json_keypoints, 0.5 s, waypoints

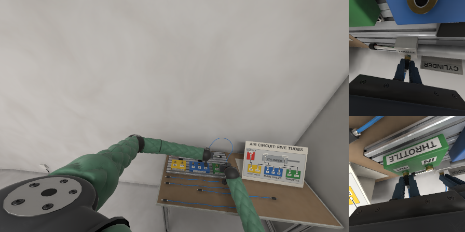R 836 -9 78, 75 19 -64, -24 97 0, 12. L 901 149 78, 75 3 -66, -5 100 -1, 12. Base. Camera 140 48 907, 73 43 -53, 50 -86 0
{"right": {"points": [746.0, -31.4, 154.3, 839.6, -24.9, 77.8, 831.8, 6.7, 77.8]}, "left": {"points": [810.7, 145.4, 156.6, 900.5, 164.9, 77.7, 902.1, 132.5, 78.2]}, "base": [0.0, 0.0, 0.000]}

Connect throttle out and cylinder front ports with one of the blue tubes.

{"right": {"points": [746.9, -31.2, 155.5, 841.5, -30.3, 78.4, 830.7, 12.9, 78.5]}, "left": {"points": [812.2, 144.7, 155.7, 901.2, 170.5, 76.3, 903.3, 126.1, 76.6]}, "base": [0.2, -0.3, 0.000]}
